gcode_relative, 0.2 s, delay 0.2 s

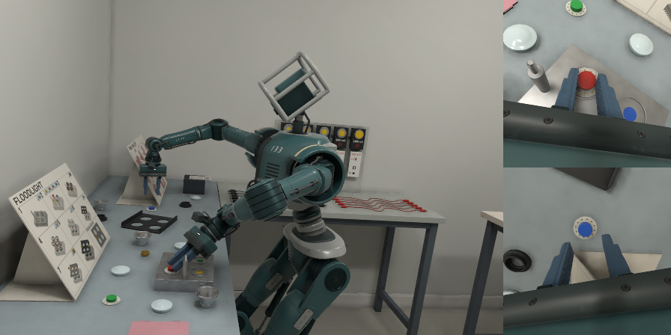R 478 -458 83, 1 1 -100, 100 10 1, 40. L 451 203 55, 76 18 -62, 23 -97 1, 24. Base. Camera 596 1281 574, -30 -93 -20, -95 29 9

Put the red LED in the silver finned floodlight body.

T2 G91 G1 X0.3 Y-0.1 Z-0.1 A-0.1 B-0.3 C0.1 S39.4
